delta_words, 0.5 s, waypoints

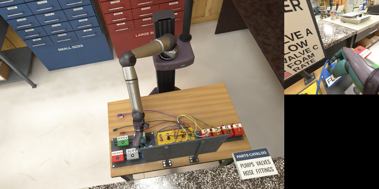R -123 1272 327, 49 74 -47, -68 -2 -74, 3, tips 15 34 124, 16 59 126, 7 45 63, -10 43 56, -22 42 51. Base. Camera 1408, -10 86 50, 99 12 0

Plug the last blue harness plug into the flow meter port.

R right 2 down 10 tipaway 1 tipleft 2 close 3t501515495i502486495m500500500r500500500l500500500 B500500500
